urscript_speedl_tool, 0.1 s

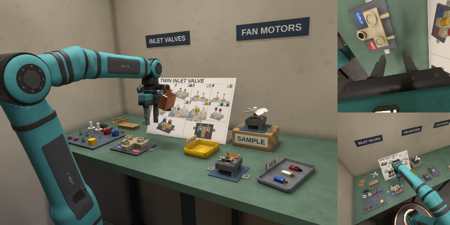R -95 298 1064, -5 100 -8, 60 9 79, 44. Camera 411, -2 24 97, 100 7 0

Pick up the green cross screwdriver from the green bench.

speedl(in_tool([0.239, 0.040, -0.001, 0.02, 0.00, 0.04]), a=5)
rq_move(153)
